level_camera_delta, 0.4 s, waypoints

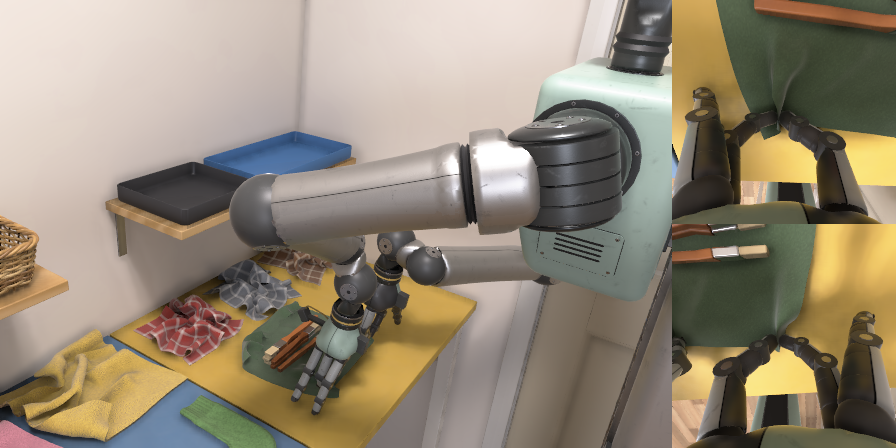R 131 709 1030, -12 99 8, 55 0 84, 0, tips 0 -16 145, 23 84 143, 0 1 146, -23 87 141. L 48 733 898, -12 99 8, 54 0 84, 0, tips 0 3 143, 23 -84 143, 0 -14 143, -23 -81 144. Base. Camera 1549, 3 41 91, 100 -8 0

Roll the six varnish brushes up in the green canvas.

R500500500t500512495i500505497m500487493r500500500 L501503502500500500499t500483491i500496497m500523490r500504501 B500500500
